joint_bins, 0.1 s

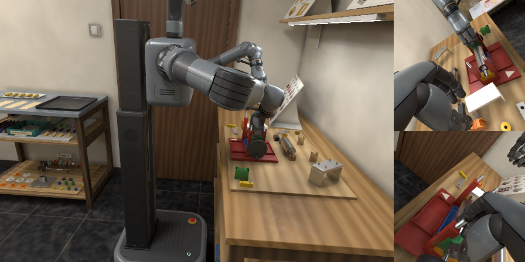R joints 58 72 -71 134 94 -45 -27, 400 -56 877, -2 2 -100, -5 100 2, 18, tips 17 28 123, 25 63 125, 6 63 125, -14 62 121. L joints 4 65 11 128 101 -88 -34, 435 270 987, 0 0 -100, -27 96 0, 30, tips 17 -23 123, 26 -70 125, 6 -70 125, -15 -70 121. Torso joints 623. Base. Camera 200 -1069 1283, -4 93 -37, 100 6 4

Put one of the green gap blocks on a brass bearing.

128 128 128 128 128 128 128 45 128 124 129 128 130 129 128 130 129 128 130 129 128 128 128 128 128 128 128 81 128 128 128 128 128 128 128 128 128 128 128 128 128 128 128 128
